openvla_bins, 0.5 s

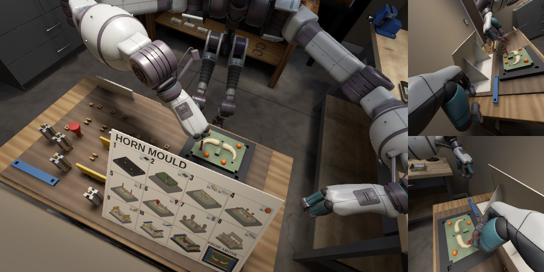R -10 -20 650, 17 25 95, 43 85 -30, 0, tips 22 47 153, 25 70 155, 8 56 78. L 298 198 563, -27 54 80, 96 6 28, 8, tips 24 -38 133, 26 -79 135, 9 -54 93. Base. Camera 1494, 13 -55 -82

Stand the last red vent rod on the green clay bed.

187 155 126 85 78 100 0 128 128 128 128 128 128 128 128 128 129 129 128 128 130 130 18 128 128 128 128 128 128 128 128 128 128 128 128
